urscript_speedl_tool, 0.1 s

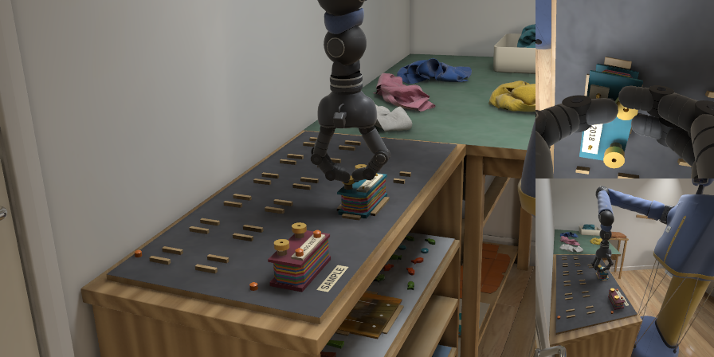R 124 538 1381, 0 100 0, -94 0 34, 6, tips 0 -18 158, 15 4 158, -15 18 162. Base. Camera 617, -2 36 93, 100 6 0

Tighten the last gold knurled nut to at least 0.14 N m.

speedl(in_tool([0.000, 0.000, 0.000, 0.00, 0.00, 0.00]), a=5)
rq_move(248)
set_thumb([0.000, -0.111, 0.061])
set_index([0.000, -0.010, -0.018])
set_middle([0.000, 0.160, 0.101])
set_base([0.000, 0.000, 0.00])
